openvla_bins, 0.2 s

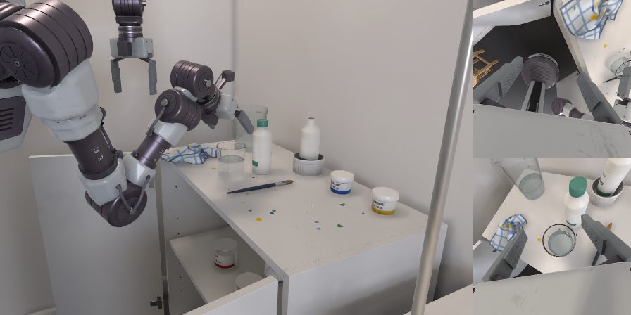R -16 -84 1002, 35 38 85, 89 16 -44, 104. L -287 -194 1054, 0 95 31, 95 10 -30, 104. Camera 1176, 0 -95 -31

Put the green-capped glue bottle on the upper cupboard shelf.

155 130 122 121 130 133 255 128 128 128 128 128 128 255
